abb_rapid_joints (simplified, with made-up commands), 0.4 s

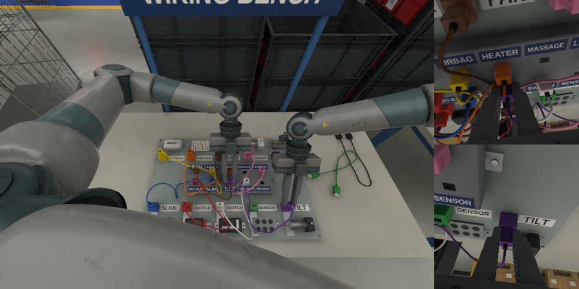R joints 93 23 -126 114 -67 72 59, 345 -154 50, -56 -20 -80, 33 -94 0, 19. L joints 68 31 -91 116 -80 79 100, 354 57 58, -52 -18 -84, 32 -95 1, 19. Torso joints 795. Base. Head 19 57. Camera 119 23 645, 51 17 -84, 32 -95 0
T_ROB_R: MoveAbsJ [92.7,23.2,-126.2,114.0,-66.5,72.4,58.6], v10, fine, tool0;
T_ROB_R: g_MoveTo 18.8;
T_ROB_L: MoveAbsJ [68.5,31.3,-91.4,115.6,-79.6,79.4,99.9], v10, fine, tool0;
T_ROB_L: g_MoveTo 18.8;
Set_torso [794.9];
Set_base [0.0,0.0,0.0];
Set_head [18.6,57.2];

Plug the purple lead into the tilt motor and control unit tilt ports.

T_ROB_R: MoveAbsJ [92.7,24.1,-125.2,115.0,-67.4,72.6,59.5], v10, fine, tool0;
T_ROB_R: g_MoveTo 0.0;
T_ROB_L: MoveAbsJ [69.0,31.3,-91.8,116.3,-79.7,79.1,100.6], v10, fine, tool0;
T_ROB_L: g_MoveTo 0.0;
Set_torso [793.6];
Set_base [-0.1,-0.1,0.0];
